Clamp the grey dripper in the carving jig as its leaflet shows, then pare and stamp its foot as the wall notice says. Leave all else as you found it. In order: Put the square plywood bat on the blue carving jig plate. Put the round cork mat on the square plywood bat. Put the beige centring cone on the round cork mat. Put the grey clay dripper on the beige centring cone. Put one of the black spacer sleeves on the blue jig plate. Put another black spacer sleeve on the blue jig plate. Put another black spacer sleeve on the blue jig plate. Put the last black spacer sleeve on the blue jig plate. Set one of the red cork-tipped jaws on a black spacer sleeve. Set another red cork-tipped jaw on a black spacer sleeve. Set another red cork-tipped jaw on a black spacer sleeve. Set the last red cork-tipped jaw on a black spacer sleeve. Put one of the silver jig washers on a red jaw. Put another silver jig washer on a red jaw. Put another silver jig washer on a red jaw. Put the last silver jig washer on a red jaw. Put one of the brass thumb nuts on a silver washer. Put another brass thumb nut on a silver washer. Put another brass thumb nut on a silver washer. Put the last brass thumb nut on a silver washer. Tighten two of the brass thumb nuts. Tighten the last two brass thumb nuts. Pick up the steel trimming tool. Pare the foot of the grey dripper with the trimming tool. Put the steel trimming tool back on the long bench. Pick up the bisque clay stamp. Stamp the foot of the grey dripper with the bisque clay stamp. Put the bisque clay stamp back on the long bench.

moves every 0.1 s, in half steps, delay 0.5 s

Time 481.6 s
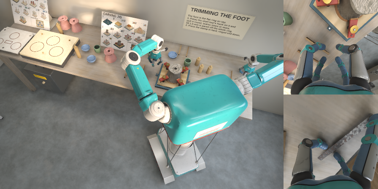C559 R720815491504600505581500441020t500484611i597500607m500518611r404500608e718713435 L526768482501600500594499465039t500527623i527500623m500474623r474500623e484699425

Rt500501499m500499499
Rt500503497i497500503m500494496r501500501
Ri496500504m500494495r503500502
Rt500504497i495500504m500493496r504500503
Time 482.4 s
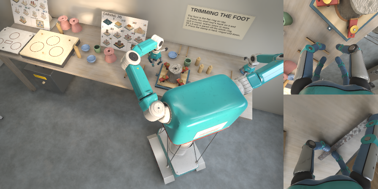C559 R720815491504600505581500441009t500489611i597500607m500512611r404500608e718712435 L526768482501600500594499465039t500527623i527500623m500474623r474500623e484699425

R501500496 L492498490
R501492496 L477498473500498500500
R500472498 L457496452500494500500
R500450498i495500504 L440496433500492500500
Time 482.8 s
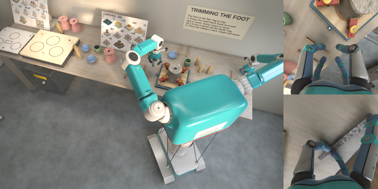C559 R720815491504600505581500441007t500490611i596500608m500510611r405500610e718712435 L526768482501600500594499465039t500527623i527500623m500474623r474500623e484699425

R500422498 L428496420500492500500
R500398498i496500503 L421496415500492500500
R498382500 L420496412500490500500e427482416
R494376499 L420498410498490500500e434484411
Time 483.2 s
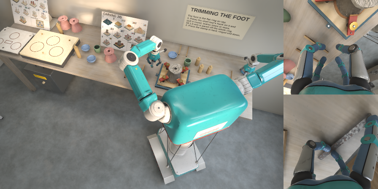C559 R720813490504600504581500441007t500490611i593500611m500510611r410500614e718710434 L521769477501600500594500467039t500527623i527500623m500474623r474500623e477697421

R470384496500492500500 L420496410498490500500
R438402494498482500500e493462466 L418496412500492502500
R408430492498474500500 L418498412500492502500
R390460490498468500500 L420498412498490500500
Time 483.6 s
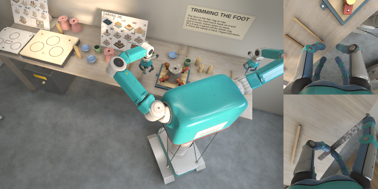C559 R720793490504600505581500441007t500490611i590500613m500510611r412500615e717698428 L504768460501600501596500473039t500527623i527500623m500474623r474500623e461693405

R380482488496464499500 L423498415498490500500
R376490487498464500500 L428496422500492500500
R378492488498464500500 L440496435500494502500
R378492488498464500500 L455498450498494502500
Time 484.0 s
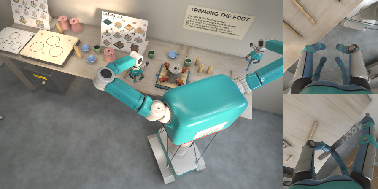C559 R710774490503600505586500449007t500490611i590500613m500510611r412500615e715690422 L489768443500600501598500478039t500527623i527500623m500474623r474500623e451692389

R377492492498466502500 L475498473
R375492491498466502500 L490498490
R376492489498464500500
R378492490498464500500e457586603
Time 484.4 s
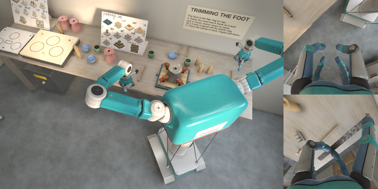C559 R681770487503600504597498476007t500490611i590500613m500510611r412500615e715693426 L472768425500600501599500485039t500527623i527500623m500474623r474500623e443695361

R378490490498464502500
R376490487498464502500
R376492489500464502500
R376492489500464502500
